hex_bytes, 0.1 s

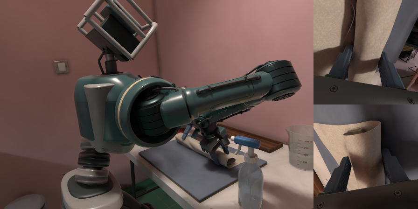R 229 426 775, 36 91 22, -76 42 -49, 52. L 117 422 970, -58 74 -35, -62 -67 -39, 43. Base. Camera 1209, -2 23 97, 100 9 0

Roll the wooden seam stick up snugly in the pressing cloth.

8007FB805800800800B58800800800800800800B58800800800
